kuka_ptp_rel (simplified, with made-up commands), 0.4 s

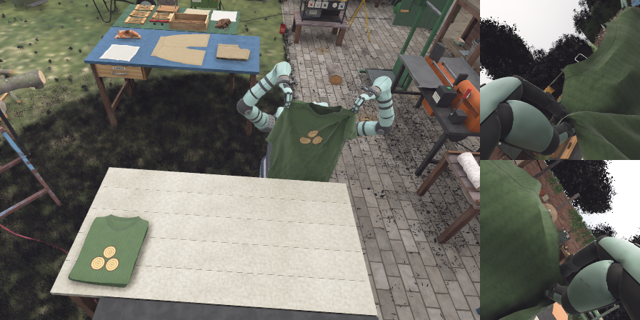R joints 171 68 -53 90 140 -145 97, 442 -171 465, 52 -5 -85, 83 23 50, 0, tips 14 38 102, 19 46 106, 5 43 104. L joints 150 76 -30 87 141 -113 61, 442 179 465, 41 -41 -82, -58 57 -58, 0, tips 17 -39 102, 19 -50 106, 5 -48 104. Torso joints 26. Base. Camera 1689 -385 1372, -69 0 -73, -5 100 4

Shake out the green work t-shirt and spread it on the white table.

R: PTP_REL {A1 -0.33, A2 -0.02, A3 0.18, A4 0.05, A5 -0.18, A6 0.07, A7 -0.07}
L: PTP_REL {A1 -0.26, A2 0.02, A3 0.03, A4 0.02, A5 -0.10, A6 0.18, A7 -0.19}
